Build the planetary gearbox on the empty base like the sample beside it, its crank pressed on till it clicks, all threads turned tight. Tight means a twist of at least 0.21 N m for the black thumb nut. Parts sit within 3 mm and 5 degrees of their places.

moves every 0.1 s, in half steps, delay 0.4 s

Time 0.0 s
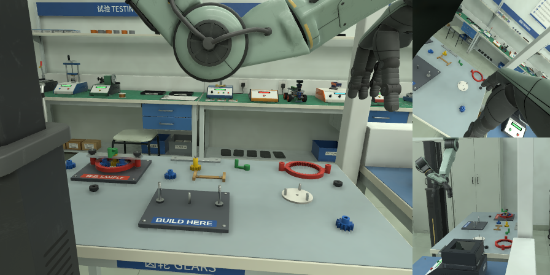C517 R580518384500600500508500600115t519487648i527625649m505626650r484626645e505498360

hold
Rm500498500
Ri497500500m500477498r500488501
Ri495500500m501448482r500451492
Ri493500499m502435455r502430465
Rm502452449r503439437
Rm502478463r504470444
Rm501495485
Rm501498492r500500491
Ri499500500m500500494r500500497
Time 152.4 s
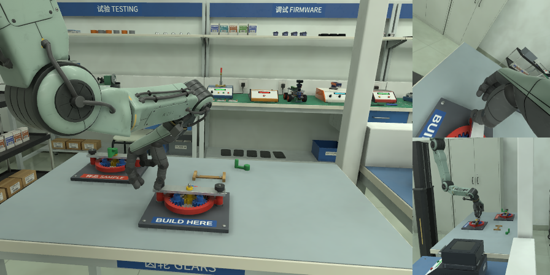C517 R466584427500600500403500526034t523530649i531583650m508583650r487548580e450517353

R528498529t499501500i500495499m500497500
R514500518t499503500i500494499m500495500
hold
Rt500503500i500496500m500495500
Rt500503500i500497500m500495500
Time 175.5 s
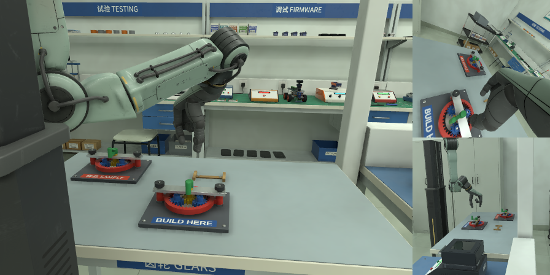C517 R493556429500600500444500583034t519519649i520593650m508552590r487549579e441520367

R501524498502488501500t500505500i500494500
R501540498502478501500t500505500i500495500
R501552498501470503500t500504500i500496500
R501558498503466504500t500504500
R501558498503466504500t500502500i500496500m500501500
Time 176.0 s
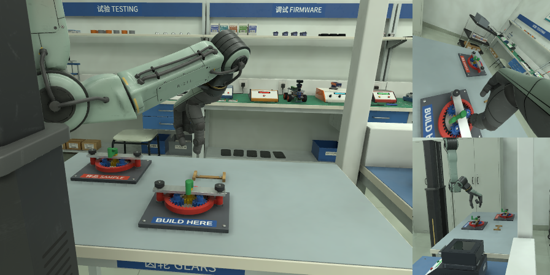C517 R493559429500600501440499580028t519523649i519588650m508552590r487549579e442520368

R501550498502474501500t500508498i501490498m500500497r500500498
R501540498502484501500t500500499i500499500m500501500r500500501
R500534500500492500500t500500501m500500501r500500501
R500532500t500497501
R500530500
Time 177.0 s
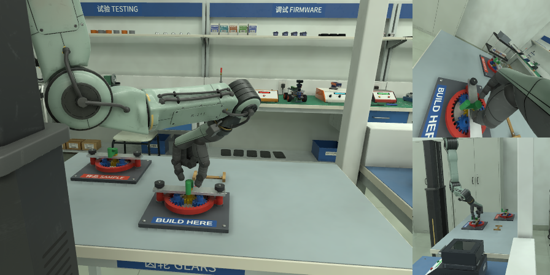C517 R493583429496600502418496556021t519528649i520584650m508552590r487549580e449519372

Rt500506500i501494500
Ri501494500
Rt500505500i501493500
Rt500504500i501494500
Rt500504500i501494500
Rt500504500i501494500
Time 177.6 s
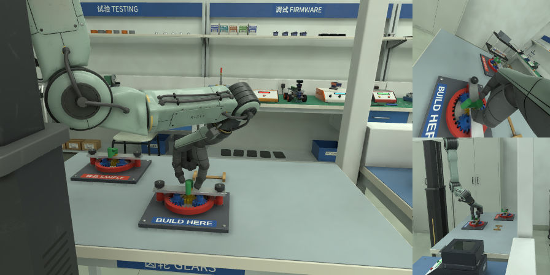C517 R493583429496600502418496556014t520532649i521579650m508552590r487549580e449519372

Rt500502500i500496499
Rt501509497i501489496m500500497r500500497
Rt501516495i502483494m500499496r500500496
R500500500500502500500t502519494i503482493
R500500500500510500500t502520494i503482494m500500496r500500496
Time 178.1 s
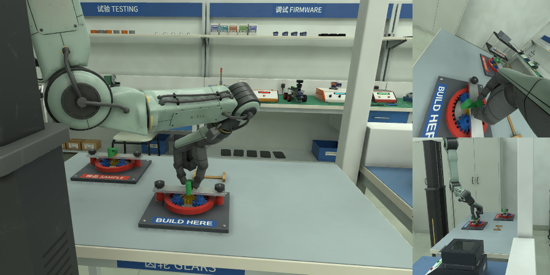C517 R493583429496600502418496556008t520536649i521573651m508552590r487549580e449519372

R500500500500516500500m500500496
R498500499500512500500m500500496r500500497
Rm500500496r500501497
hold
R502500501m500500496r500501497
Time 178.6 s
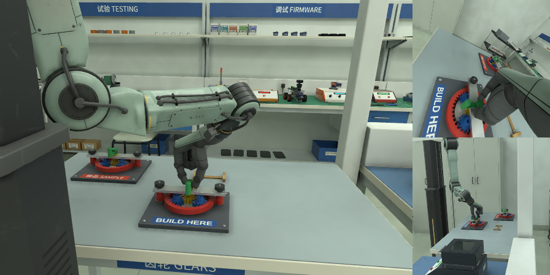C517 R493583429496600502422496562006t520537648i521572650m508552584r487549574e448520371

hold
Rm500500497r500501497
Rt501513497i502487496r500501499
Rt500504499i500496499m500500501r500500501
Rt500499500i500501500
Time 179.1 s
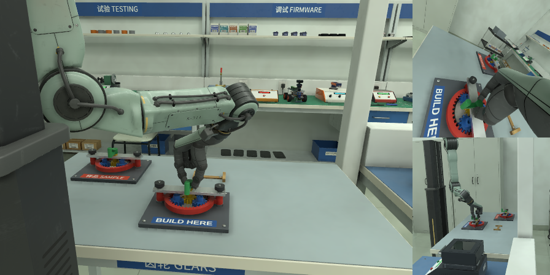C517 R493583429497600503423496563006t520537648i521572650m508552579r487550570e447520371

hold
Rt500499500
Rt500499500i500501500
Rt500497500i499503500
Rt500495500i499507500m500500503r500499503
Rr500499506
Rt500499500m500500508r500499507
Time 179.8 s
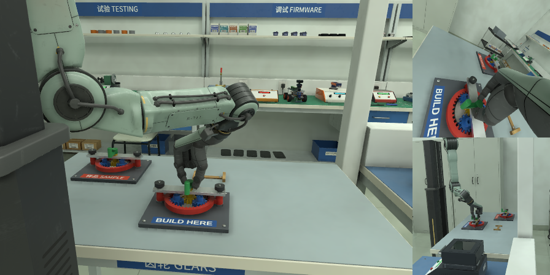C517 R493583429497600503423496563009t519534649i521574650m508552579r487550570e447520371

Rt500501500i500501500r500499506
Rm500500506
R500496500t500501500
R500482500m500501502r500500501
R500466500t500499500i499501499
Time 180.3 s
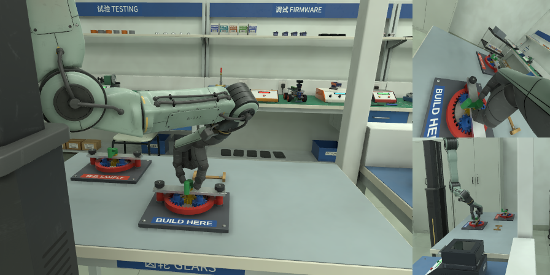C517 R493583429497600503423496563016t519531649i520581650m508552586r487549577e447520371

R501452498500504500500t500495500i499505499
R504442495500512500500t500492500i499508500
R509440491498522499500t500489500i499511500
R512442488496530498500i500508500
R514444489496534498500
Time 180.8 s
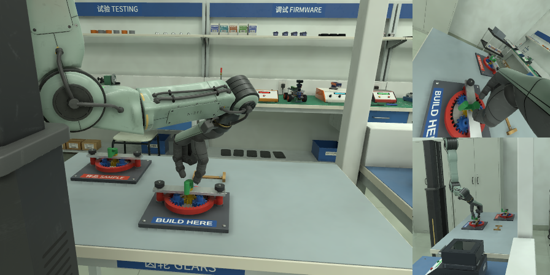C517 R494576428497600503423496564018t519530649i520582650m508553589r487548579e447520370

R514448489496534498500
R511462492496526498500
R507476495498518499500
R505486498
R503494499500502500500
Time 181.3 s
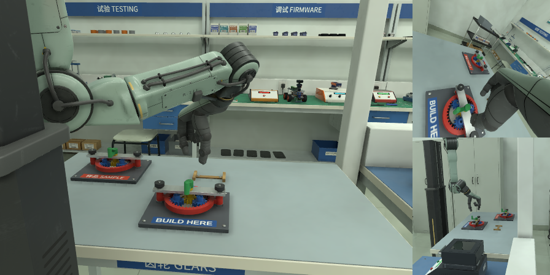C517 R497560425499600501444499583034t519520649i520593650m508553589r487548580e442520368

hold
hold
R497510501500494500500t501504500i500498500
R494524504502488501500t501507500i500496500
R489540508502478501500t500506500i500496500
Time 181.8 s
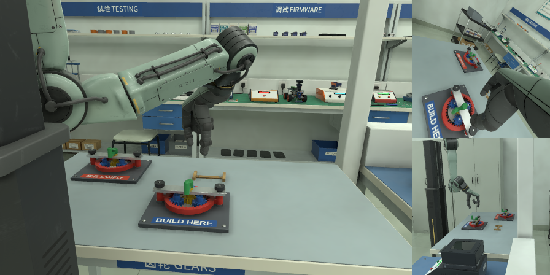C517 R498556425500600500451500587034t519520649i520593650m508553589r487548580e442520367

R486552511502468501500t500504500i500495500
R485558513504466502500t500503500i500496500
R486558511504468502500i500496500
R489550508504474502500
R493540505502484501500t500508499i501492499m500500498r500500498
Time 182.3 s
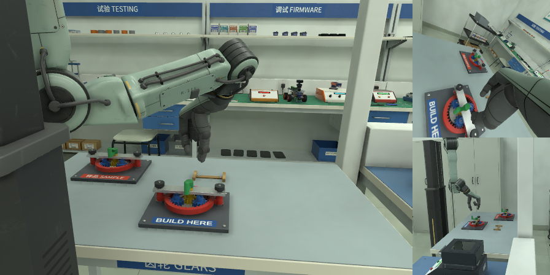C517 R496565426499600501437498578026t520526649i520589650m508553589r487548580e443520368

R496534503500492500500t500501500i500499500m499500500r499500500
R498532499t500506499i500494499m500500499r500500499
R498528499t499496501i499503501m500500502r500500501
R500524500t500497500m500500501
R500514500
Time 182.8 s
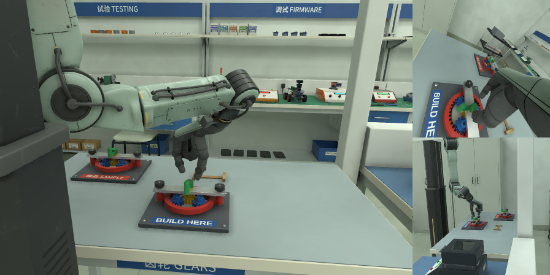C517 R493578429497600503423496563016t520532648i520581649m508553588r487548578e447520370

hold
hold
Rt500501501i501497500
Rt500505501i501494500
Rt500505500i501494500
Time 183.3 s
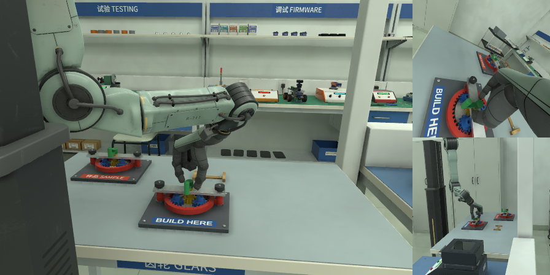C517 R493583428497600503423496563021t520528648i520584650m508553589r487548579e447520370

Rt500506500i500494500
Rt500506500i501494500
Ri501494500
Rt500505500i501494500
Rt500504499i500496499
Rt501511497i501489497m500500498r500500498
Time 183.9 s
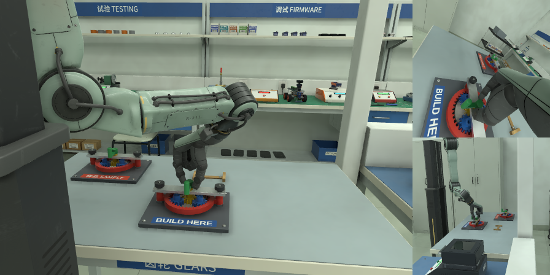C517 R493583428497600503423496563010t520535649i521576651m508553589r487548579e447520370

Rt501517494i502483493m500500496r500500496
Rt502520494i503481493
R500500500500492500500t502520494i504480493m500500496r500500496
R500500500500484500500m500500496r500500497
R502500501500488500500m500500496r500500497
Ri502480493m500500496r500501497
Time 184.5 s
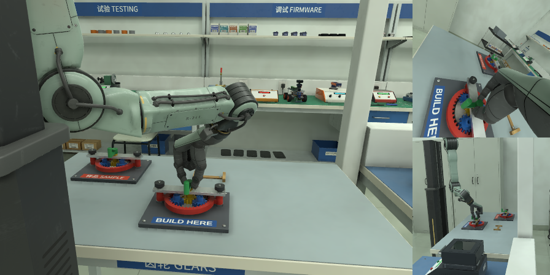C517 R493583428497600503423496563006t520538649i521573650m508553587r487548577e447520370

hold
Rm500500496r500501497
hold
Rm500500497r500501497
R500500500500502500500m500501497
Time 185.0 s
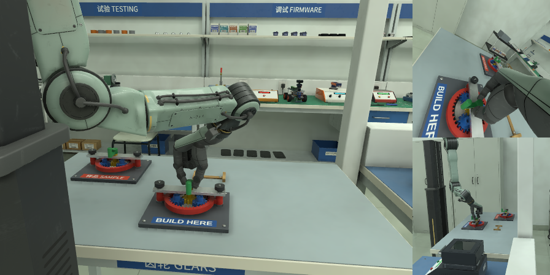C517 R494583428497600503418496557006t520538649i522573650m508553581r487549572e449519372

R500500500500506500500
R500500500500506500500r500502499
hold
hold
R500500500500498500500
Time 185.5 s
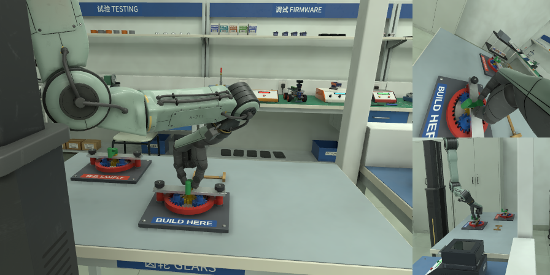C517 R493583428497600503419496558006t520538649i521573650m508554576r487550568e448519371

hold
hold
Rt501515495i502485495
Rt501505499i501495499
Rt500499500i500501500
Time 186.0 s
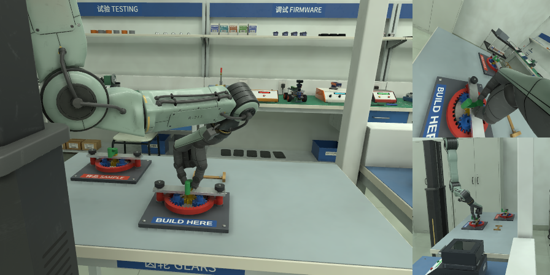C517 R493583428497600503419496559006t520538649i521573650m508554575r487552567e448519371

hold
Rt500499500
Rt500499500i500501500
Rt500497500i499502500
Rt500494500i499506500m500498503r500498503
Rt500496500m500499505r500497507
Rt500498500m500499510r500497508
Rt500501500i500501500r500498508
Rm500500504r500499506
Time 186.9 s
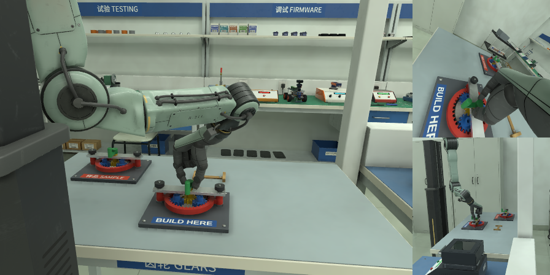C517 R493583428497600503419496559011t519534649i521576650m508554575r487552567e448519371

R500498500m500500503
R500486500m500500503
R500474500t500499500
R500460500t500496500i500503500m500500503
R501448498500504500500t500492500i499507500
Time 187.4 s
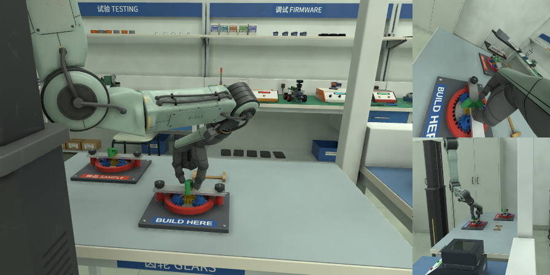C517 R493583428497600503419496559016t520532649i520581651m508552585r487548578e448519371

R504448495498516499500t500490500i499510500
R510452494498526499500t500491500i499509500
R513454491498530499500i500506499
R512456490498532499500
R512458493496532498500
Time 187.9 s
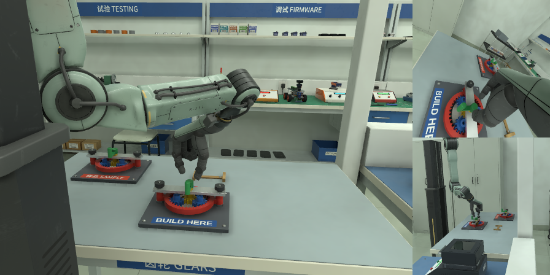C517 R494573428498600503421496561023t519527649i520586651m508552589r487548579e447520370

R512460493496530498500
R510470494498522499500
R506480496500514500500
R503490499500508500500
R500496500
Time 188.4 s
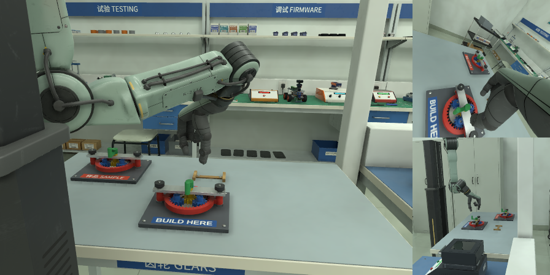C517 R497560426500600501442499582034t519520649i520593650m508552589r487548579e442520368

R500498500
hold
hold
hold
hold
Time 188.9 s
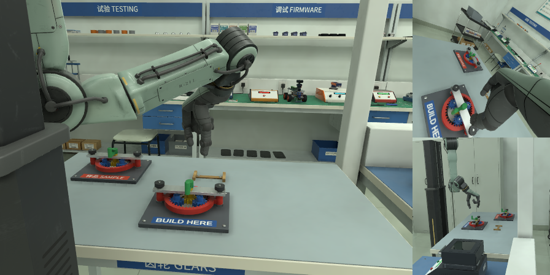C517 R498556425500600500451500587034t519520649i520593650m508552589r487548579e442520367

hold
hold
hold
hold
hold
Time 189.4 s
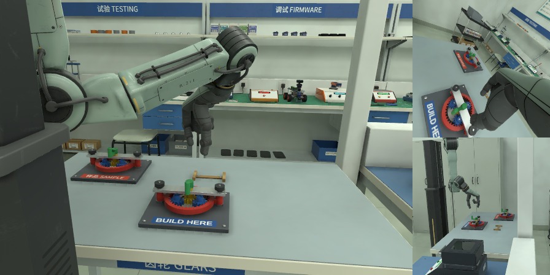C517 R498556425500600500451500587034t519520649i520593650m508552589r487548579e442520367

hold
hold
hold
hold
hold
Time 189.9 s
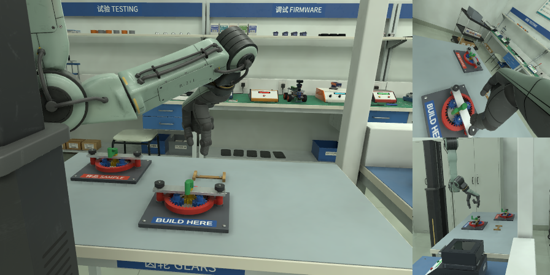C517 R498556425500600500451500587034t519520649i520593650m508552589r487548579e442520367

done
